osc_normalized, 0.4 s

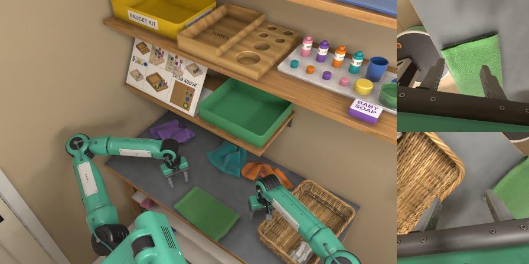R 531 -116 152, -1 4 -100, -72 69 4, 74. L 462 263 147, 3 -11 -99, 87 -49 8, 60. Base. Camera -155 -385 1362, 54 45 -71, 61 -79 -4

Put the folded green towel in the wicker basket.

[-0.186, 0.238, 0.002, 0.039, 0.021, -0.416, -0.29, -0.004, -0.013, -0.044, 0.006, -0.013, -0.418, -0.15, 0.000, 0.000, 0.000]
